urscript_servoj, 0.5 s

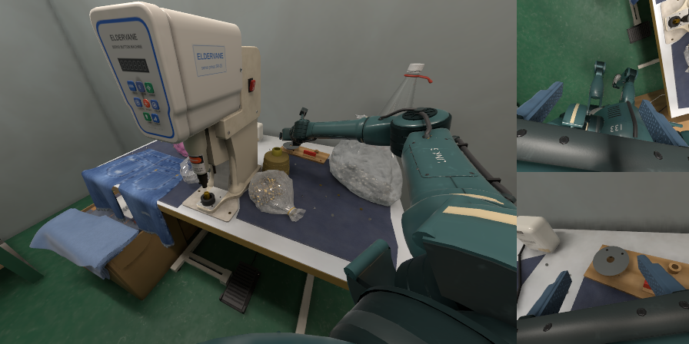R joints 105 61 -124 73 -140 40 81, 651 -572 865, 72 -48 -50, -55 -83 1, 96. L joints 167 24 -122 76 -26 115 -134, 316 156 1237, 0 0 -100, 0 -100 0, 110. Torso joints 245. Base. Head -32 35. Camera 104 -47 1190, 69 -43 -57, -53 -85 0
servoj([1.8360, 1.0599, -2.1659, 1.2725, -2.4521, 0.6988, 1.4115]) # right
rq_move(33) # right
servoj([2.9141, 0.4182, -2.1347, 1.3214, -0.4603, 2.0096, -2.3401]) # left
rq_move(0) # left
set_torso([0.245])
set_base([0.000, 0.000, 0.0000])
set_head([-0.5577, 0.6121])

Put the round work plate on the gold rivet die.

servoj([1.6789, 0.9232, -2.1582, 0.9325, -2.3251, 0.4860, 1.3317]) # right
set_base([0.000, 0.000, -0.0001])
